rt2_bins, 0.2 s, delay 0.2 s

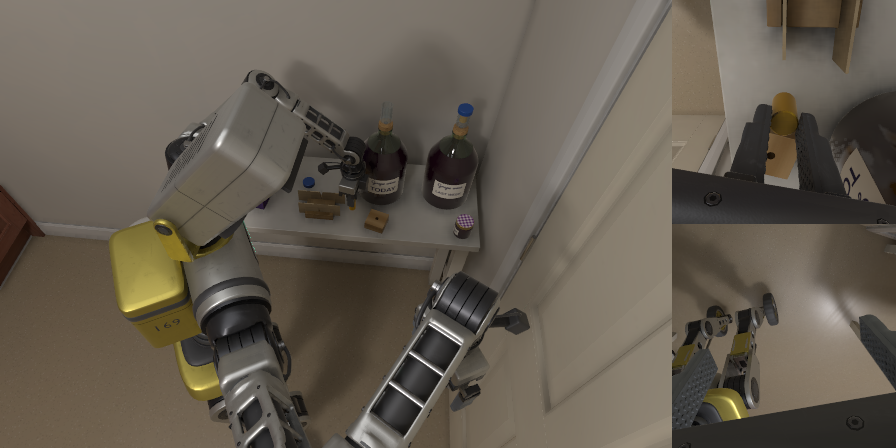R 313 -344 513, 0 0 -100, 0 -100 0, 110. L 451 307 95, 1 0 -100, 66 75 0, 20. Camera 94 -516 1221, 20 55 -81, 93 -37 -2

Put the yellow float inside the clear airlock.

0 128 128 128 128 128 128 0 135 129 163 127 128 127 214
